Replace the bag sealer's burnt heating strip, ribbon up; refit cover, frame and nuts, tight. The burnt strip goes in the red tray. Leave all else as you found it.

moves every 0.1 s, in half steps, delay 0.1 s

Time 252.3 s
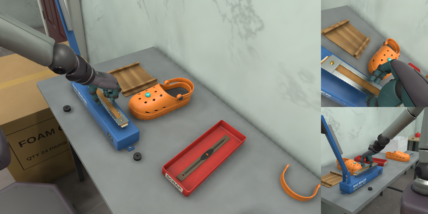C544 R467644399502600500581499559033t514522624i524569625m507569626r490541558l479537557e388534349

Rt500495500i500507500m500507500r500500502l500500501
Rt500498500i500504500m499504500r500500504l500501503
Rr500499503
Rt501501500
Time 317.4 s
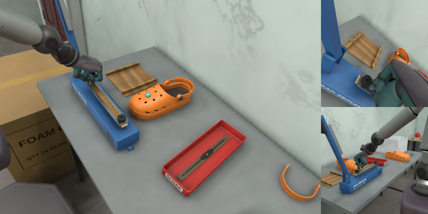C544 R451641415500600500580500560000t521544580i517547624m506544575r490540567l478539560e380533351

R478500537i500499500
R487500542i499502501
R499500542i499504502
R516498535
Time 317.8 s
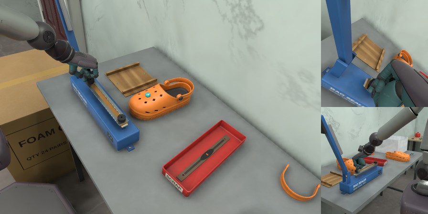C544 R446641420500600500580500561000t521543580i518541622m506544575r490540567l478539560e380533351

R529498523i499503501e537504510
R534500502i499503501
R533500483
R526498468
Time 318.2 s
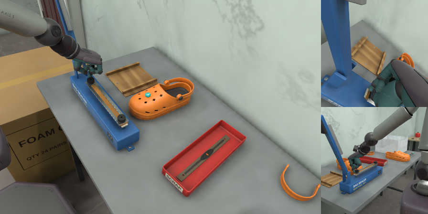C544 R450641425500600500579500561000t521544580i518545624m506544575r490540567l478539560e385534354

R517500456i500502501
R509500449
R497500447
R475500455
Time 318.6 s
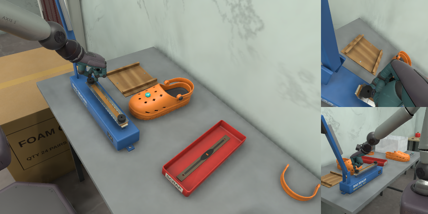C544 R454641419500600500580500561000t521544580i517552626m506544575r490540567l478539560e385534352

R456500470i500497499
R458500497
R474498520
R488498537
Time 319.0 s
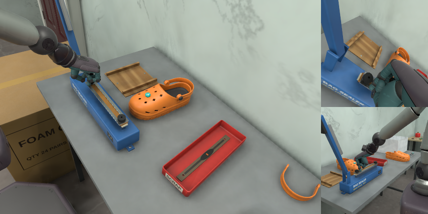C544 R449641414500600500580500561000t521544580i517548625m506544575r490540567l478539560e378533350

R493498541i500499500
R496500548i499504501
R504500549
R529498543i499508503
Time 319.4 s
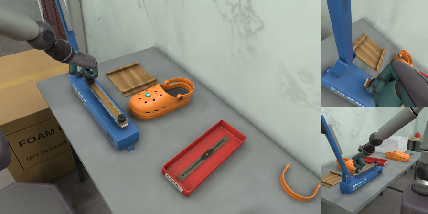C544 R446641420500600500580500561000t521543580i518542622m506544575r490540567l478539560e381533351

R548500528i499507502
R554500505i500502501
R545500487
R527498482
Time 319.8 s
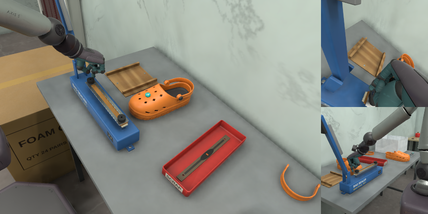C544 R452642426500600500580500561000t521544580i517548624m506544575r490540567l478539560e389534354

hold
hold
hold
hold
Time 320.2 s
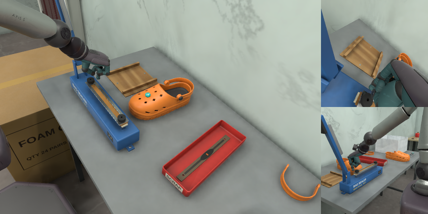C544 R456642424500600500580500561000t521544580i518548625m506544575r490540567l478539560e390535353

R500488498
R500478498
R500470498
R500470498
R498478500
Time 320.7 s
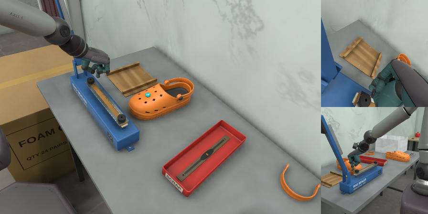C544 R456639424500600500580500561000t521544580i518548625m506544575r490540567l478539560e389534352

hold
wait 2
R500500498
Rt500501508i499509503m500500504
Rt498492529i500528505m499505522
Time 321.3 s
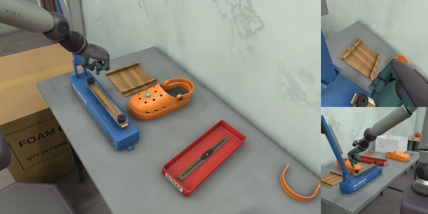C544 R456636424500600500580500561000t521544580i518548625m506544575r490540567l478539560e387534351

Rt496468542i502542502m499523541
Rt495449533i506546498m500554543
Rt497455514i506533495m501555526l501500500
Rt499472500m501536507
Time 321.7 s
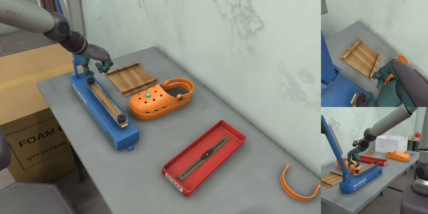C544 R456636424500600500580500561026t518526618i518580629m505556609r490540567l478539560e387534351

Rm501516500
hold
hold
R496498497500486500500t499507501i501495500m500490500
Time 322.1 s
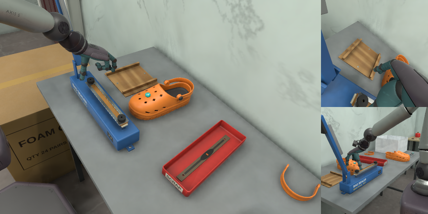C544 R456636424500600500580500561096t516488623i523601626m506605625r490540567l479539560e387534351

R495500495500470500500t499516502i501491500m500488500
R495500493500454500500t500515501m500489500e533504463
R493500493500442500500t500511500m500488500
R493498493500432500500t500509500i500494499m500488500
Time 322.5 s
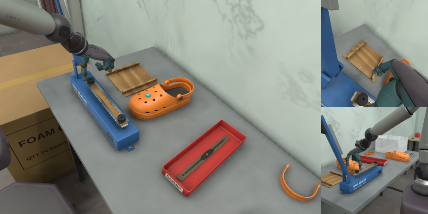C544 R455637424500600499571500571076t515502625i524592627m506595625r490540567l479539560e389534349

R491496492502424500500t500512500i500491500m500488500
R491496492502420500500t500511500i500490500m500488500
R491496490502418500500t500509500i500490500m500495500
R491498492502418500500t500502500i500491500m500495500
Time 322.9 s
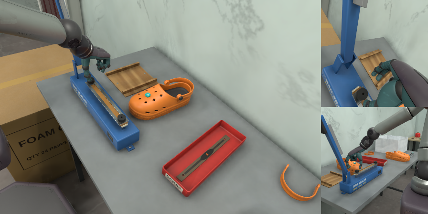C544 R454637423500600499536501593052t515515625i524583626m506580626r490540567l479539560e403539336

R489500492502418500500t500502500m500497500
R489502492500418500500t500504499i500497499m500496499r500500499l500500499
R489502492500418500500t501517496i499492498m500491497r500500497l500500498
R489506492500418500500t500501500i500499500m500499500r500500499l500500499
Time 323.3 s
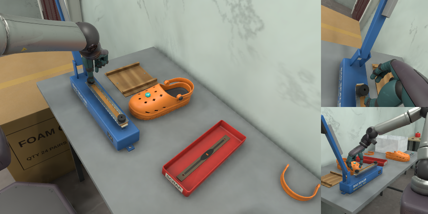C544 R452636422500600500488500599040t515519625i524574626m506574625r490540566l479539560e420550323

R489510492500418500500m500502501r500500501
R489518494500430500500l500500501
R490526496500446500500
R494526497500468500500i500501500
